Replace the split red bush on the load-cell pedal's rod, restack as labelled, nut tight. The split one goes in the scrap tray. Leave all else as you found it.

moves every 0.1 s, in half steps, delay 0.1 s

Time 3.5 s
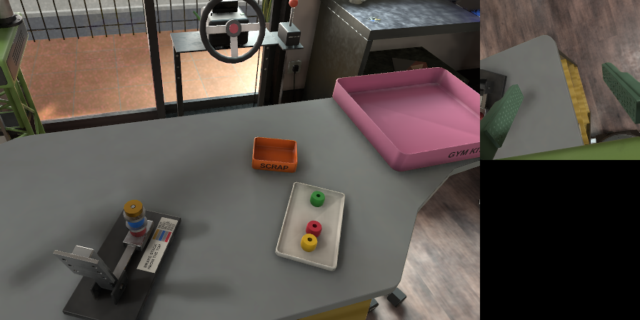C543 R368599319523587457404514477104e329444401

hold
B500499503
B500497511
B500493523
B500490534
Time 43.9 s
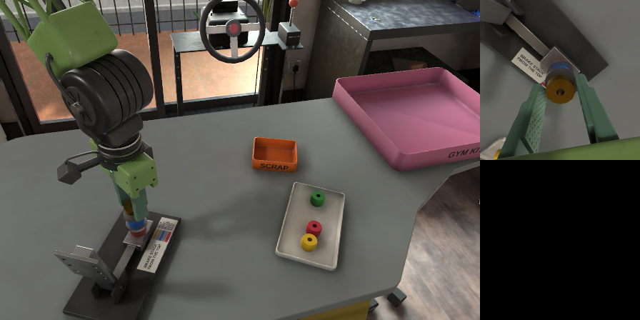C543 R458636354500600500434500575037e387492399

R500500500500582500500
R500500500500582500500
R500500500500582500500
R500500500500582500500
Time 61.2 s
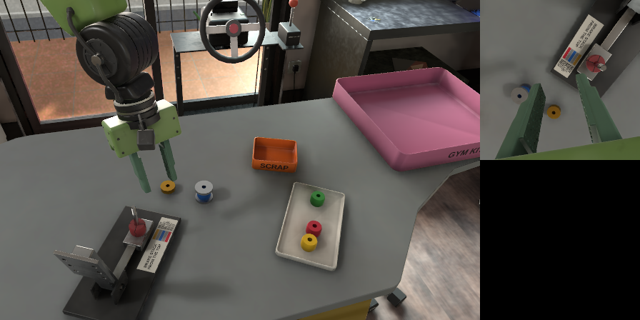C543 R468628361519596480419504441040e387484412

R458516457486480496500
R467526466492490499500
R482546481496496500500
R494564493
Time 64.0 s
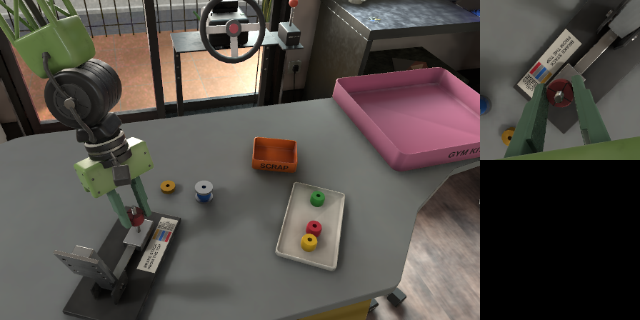C543 R460640353525593474428500431029e386487404

R500444500
R507450508
R520460518
R542474534
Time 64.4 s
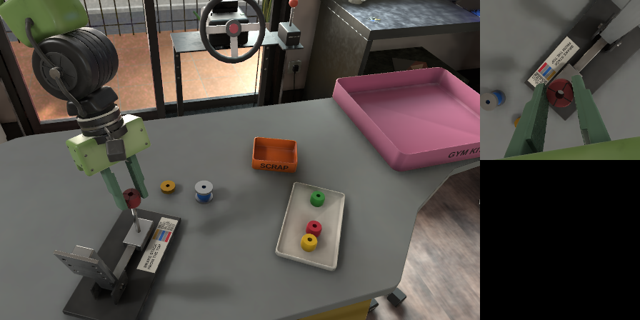C543 R461627354525593474427500431029e381480409

R562490552
R574502564
R579510568
R579512568
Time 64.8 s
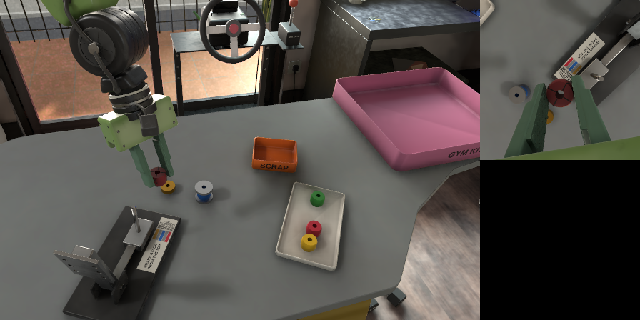C543 R472625364524593474427500431029e386481416

R579518568
R577520567
R578522566
R577522567
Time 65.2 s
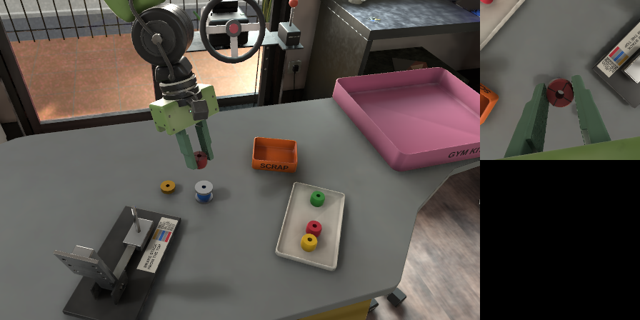C543 R489629379524593474427500431029e396488425

R577524567
R577526567
R578528566
R576530565
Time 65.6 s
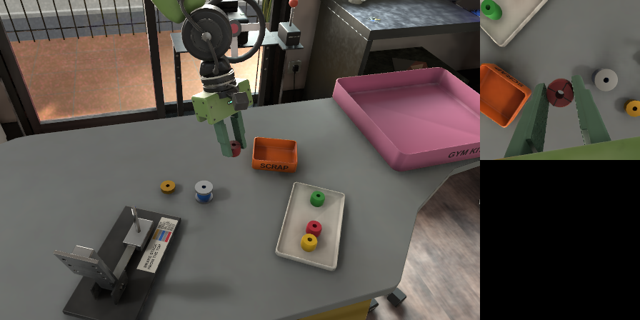C543 R505634394524593474427500431029e407498434

R576530565
R571532561
R563534555
R549530542
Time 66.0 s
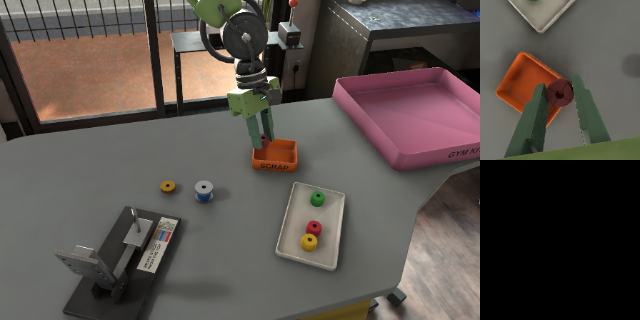C543 R521641408524593474427500431029e417510443

R530524526
R514516513
hold
hold
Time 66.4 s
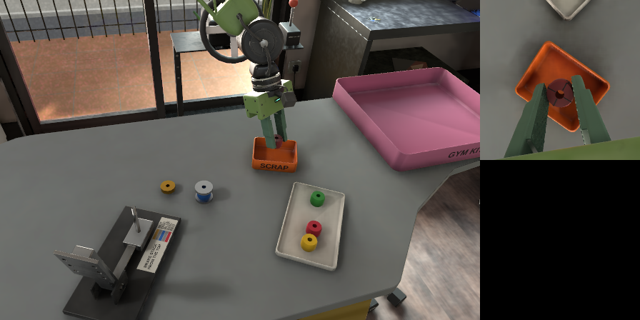C543 R529646414525593474427500431029e422517447

hold
R500500500
R500502500
R500512500
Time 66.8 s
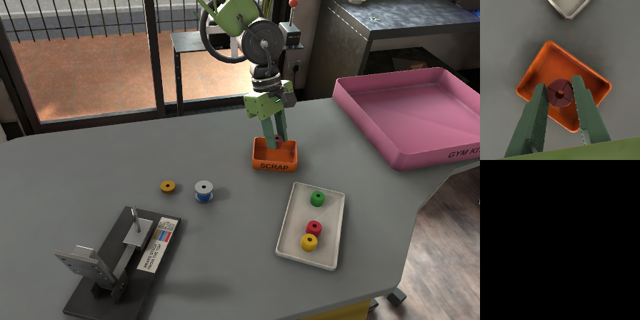C543 R529646415525593474427500431029e422517447

R500526500
R500538500
R499544502
R499536502
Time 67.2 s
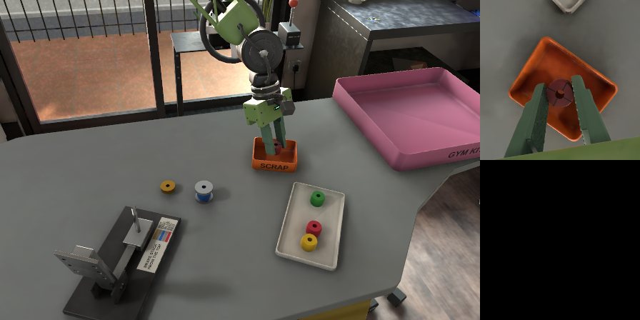C543 R529652415525593474427500431029e423520447

R500524500
R500508500
hold
hold
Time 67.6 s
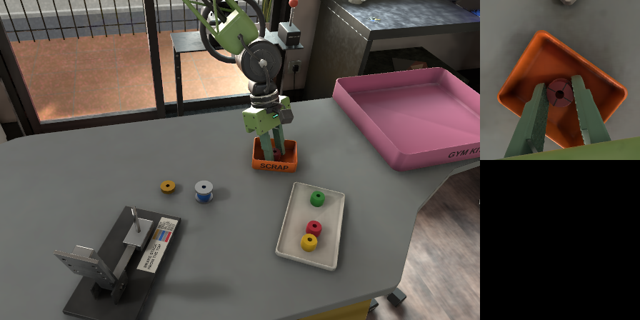C543 R529657415525593474427500431029e425524447

R500500500500500500510
R500500500500500500508
hold
hold
hold
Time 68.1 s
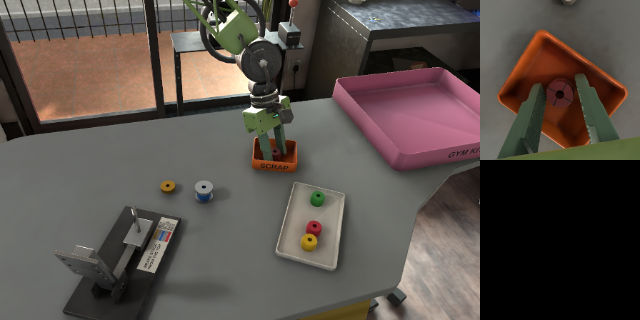C543 R529657415525593474427500431037e425524447

R500490500
R500478500
R500460500
R500452500
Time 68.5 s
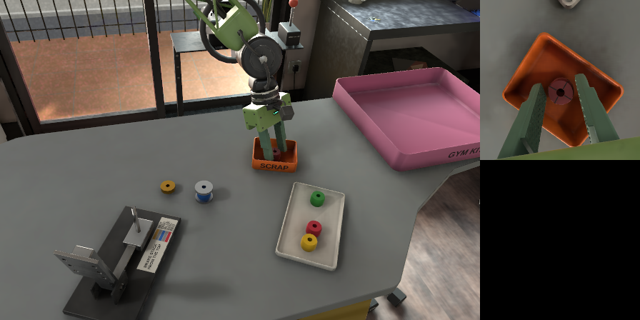C543 R529652415525593474427500431037e424521447

R500456500
R500472500
R500486500
hold
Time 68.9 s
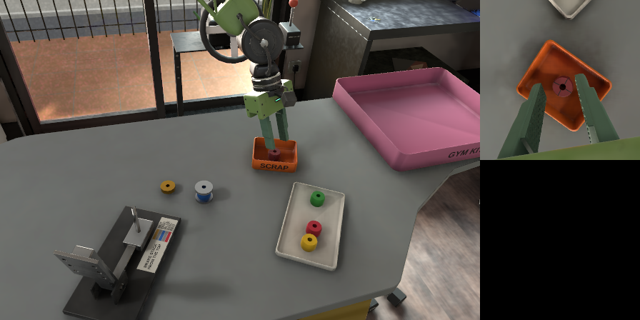C543 R529646415525593474428500431037e422517447

hold
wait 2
B501501500
B506506495
B515515486
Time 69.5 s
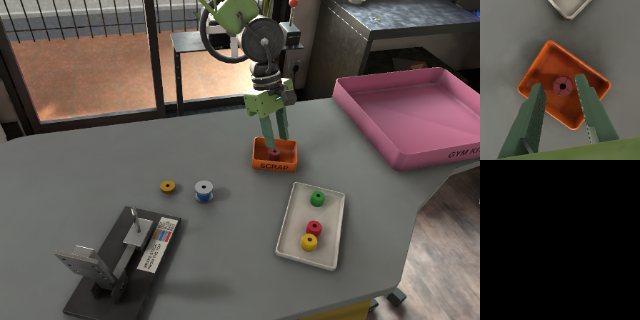C543 R529645415525593474427500431037e422517447

B525525475
B534534467
B538540463
B539543461
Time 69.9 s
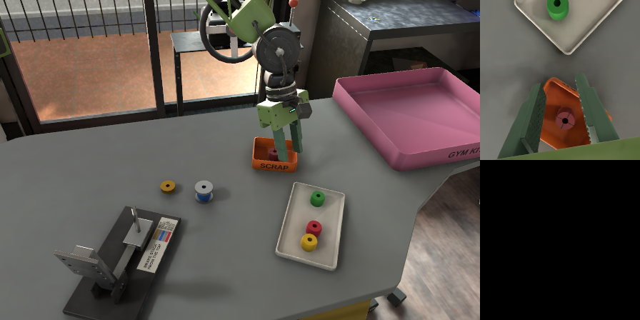C543 R537645401523593472423500436037e432517440

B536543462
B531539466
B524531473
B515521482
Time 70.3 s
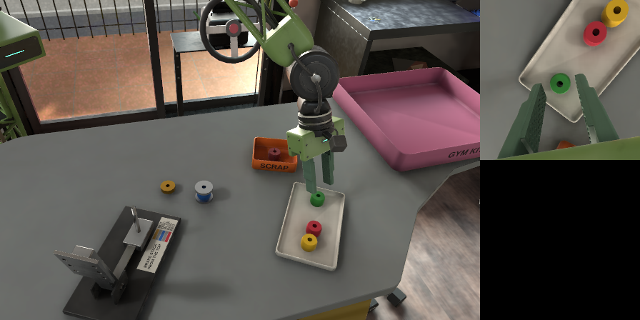C543 R549646378520593470416500445037e450517429

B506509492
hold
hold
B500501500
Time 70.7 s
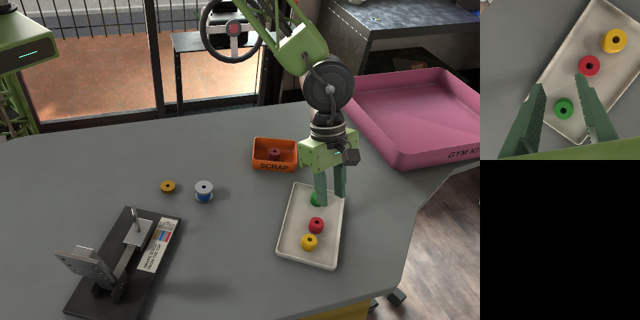C543 R552645371519593469415500448037e454517426

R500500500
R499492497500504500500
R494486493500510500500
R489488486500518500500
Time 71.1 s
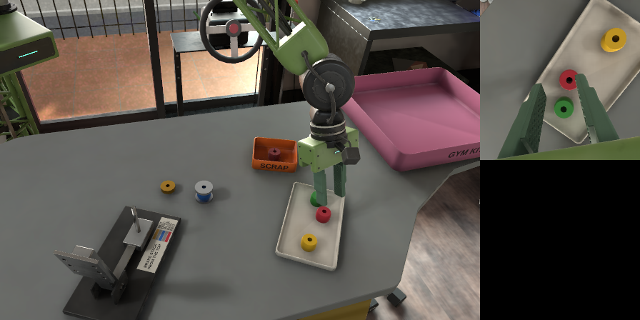C543 R552645371518593469414500449037e454516426

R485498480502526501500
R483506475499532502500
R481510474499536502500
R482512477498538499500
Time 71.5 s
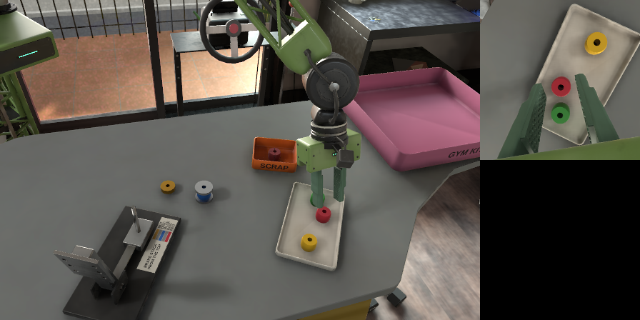C543 R549644367512593466406500465037e454517425

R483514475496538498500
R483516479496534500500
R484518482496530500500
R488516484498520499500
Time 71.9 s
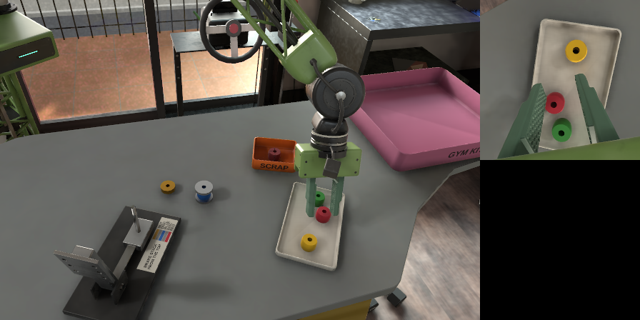C543 R545647362502593462400500495037e456523422

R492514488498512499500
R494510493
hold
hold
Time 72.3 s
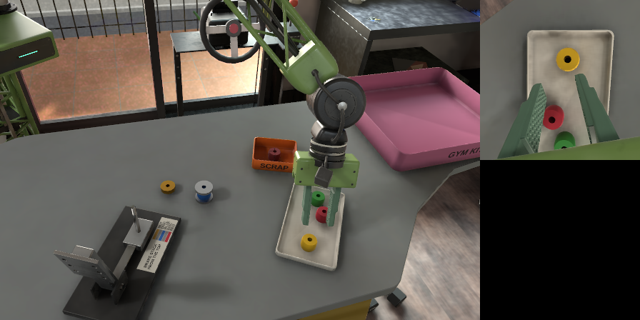C543 R543650359499592461400500503037e457525422

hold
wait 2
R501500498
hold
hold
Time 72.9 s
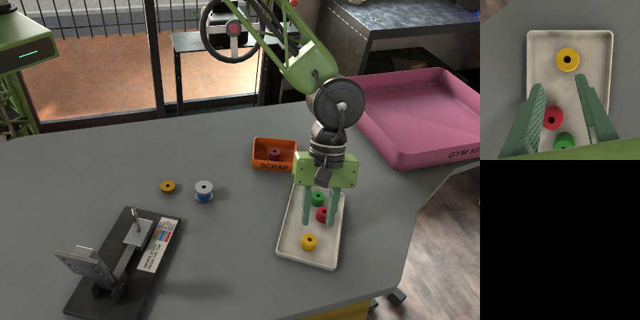C543 R543650359499592461400500503037e457525421

hold
R504496506
R511492516
R521492531
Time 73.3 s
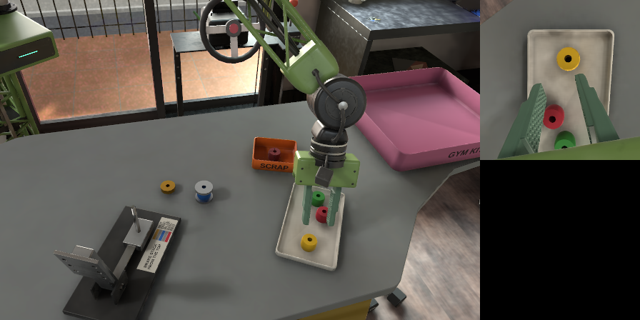C543 R544649360499592461400500503037e457525422

R529498544
R525506537
R514508522
R507506510
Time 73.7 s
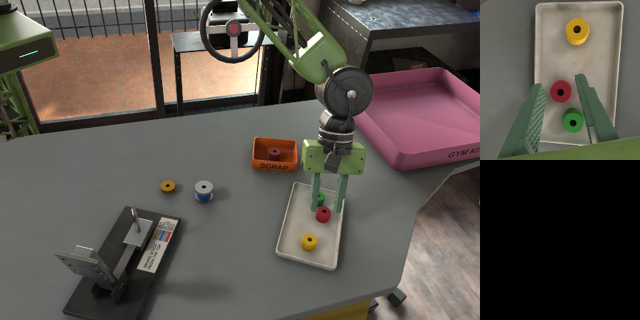C543 R548649368499592461400500503037e459526427

hold
hold
hold
R500508500
R500516500
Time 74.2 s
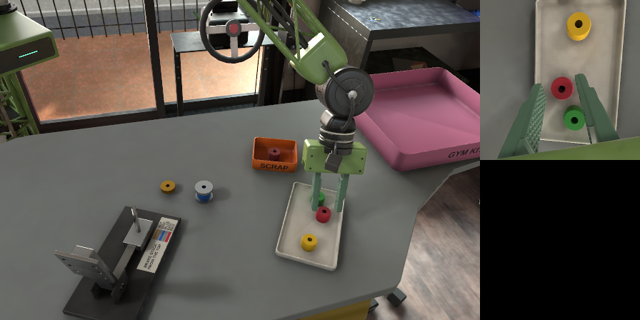C543 R549650368499592461400500503037e460527427

R500526500
R500528500
R500524500
R500516500
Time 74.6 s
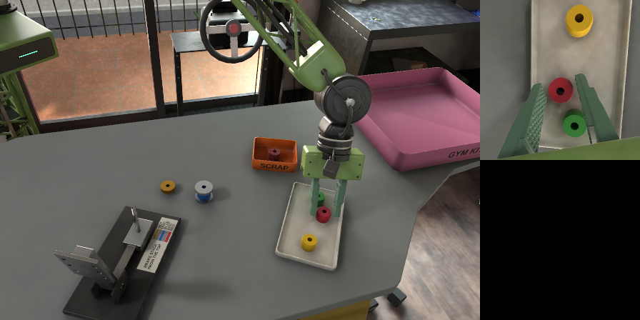C543 R549654369499592461400500503037e461530427

hold
R500502500
hold
hold
R500500500500500500463
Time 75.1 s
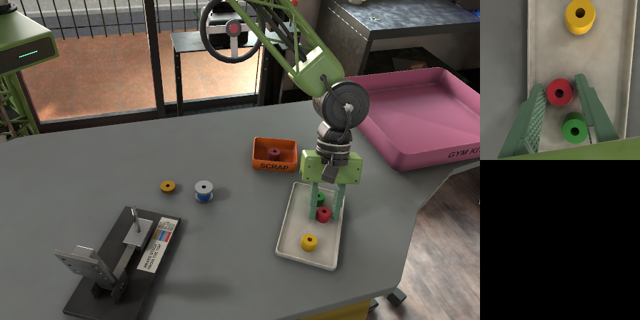C543 R549657369499592461400500503037e462531427

hold
hold
hold
hold
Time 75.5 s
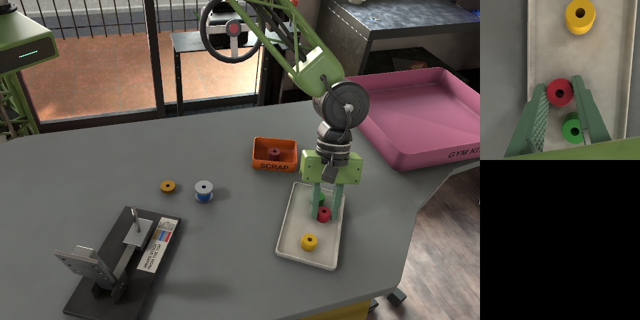C543 R549657369499592461400500503030e462531427

hold
R498494499
R496480500
R478466499
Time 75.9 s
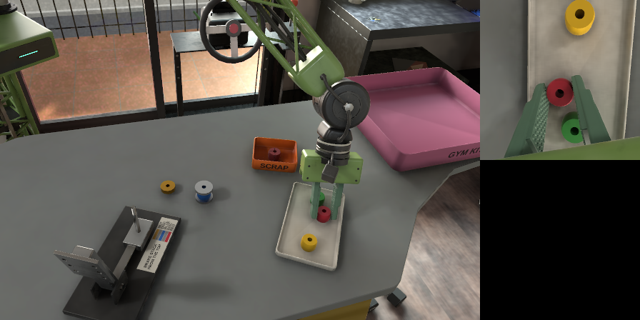C543 R549656368499592461400500503029e461531427

R450454495
R423448492
R405452492
R397460491501502503500
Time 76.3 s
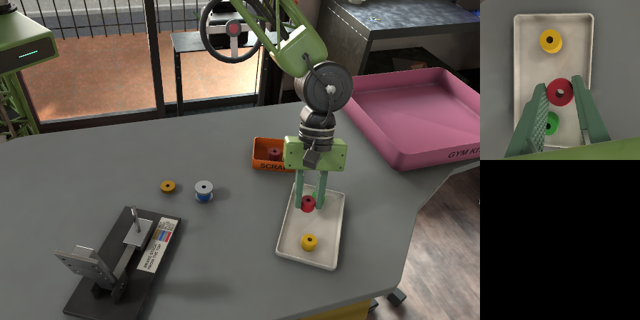C543 R536646367500592461400501503029e455517426

R392464491
R392466491
R392468491
R392472491
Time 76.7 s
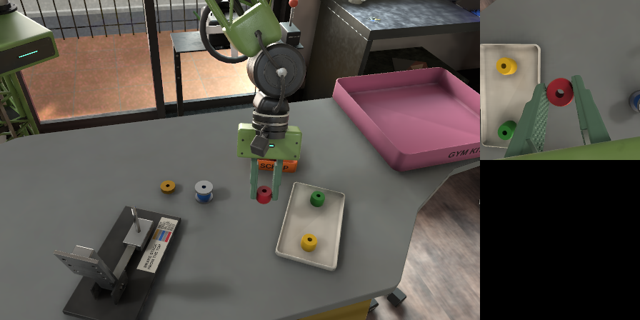C543 R513638365499592461400500503029e442499424

R390472490
R389474490
R390476490
R390480490
